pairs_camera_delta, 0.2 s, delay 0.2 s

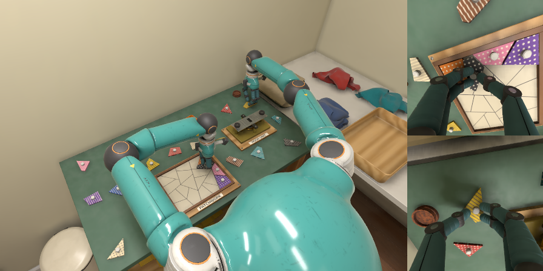R 233 -177 1329, 3 72 70, 47 61 -64, 15, tips 0 -17 145, 12 16 147, -12 16 146. L 11 110 1048, 0 64 77, 22 75 -63, 5, tips 0 12 145, 12 -10 146, -12 -9 146. Base. Camera 882, -1 -68 -73

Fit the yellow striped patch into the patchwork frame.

R: position x=+0 y=+5 z=+6 grip=-10 thumb thumb_x=+0 thumb_y=+6 thumb_z=-1 index index_x=+0 index_y=-5 index_z=+0 middle middle_x=+0 middle_y=-4 middle_z=+0 | L: position x=+2 y=+2 z=+5 rotation rx=+0.0 ry=-0.1 rz=-0.1 grip=-5 thumb thumb_x=+0 thumb_y=-5 thumb_z=-2 index index_x=+0 index_y=+4 index_z=-2 middle middle_x=+0 middle_y=+4 middle_z=-2 | base forward=+0 left=+0 turn_left=+0.0
